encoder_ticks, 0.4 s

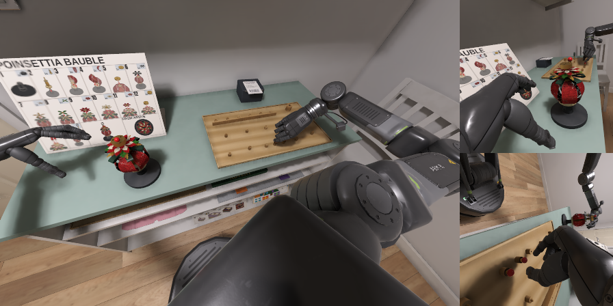R joints 111 119 -108 102 127 -80 -127, 257 -511 858, 47 4 -88, -9 100 0, 12, tips 15 28 125, 15 67 126, 6 43 74, -10 41 66, -21 39 59. L joints 69 21 -37 52 114 -89 -45, 561 82 931, -39 -54 -74, -32 84 -44, 96, tips 15 12 123, 21 -106 124, 4 -106 125, -13 -107 122, -28 -104 102. Torso joints 227. Base. Head -43 49. Camera 99 -55 1305, 40 -44 -80, -67 -74 7
3313,3403,815,3205,3490,1137,608,12,15,28,125,15,67,126,6,43,74,-10,41,66,-21,39,59,2827,2290,1621,2636,3341,1040,1535,96,15,12,123,21,-106,124,4,-106,125,-13,-107,122,-28,-104,102,227,0,0,2048,1564,2605

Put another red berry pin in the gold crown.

3314,3400,777,3197,3489,1164,582,13,15,27,125,15,66,126,6,43,74,-10,41,66,-21,39,59,2827,2291,1621,2636,3341,1040,1535,96,15,12,123,21,-106,124,4,-106,125,-13,-107,122,-28,-104,102,227,0,0,2048,1565,2605
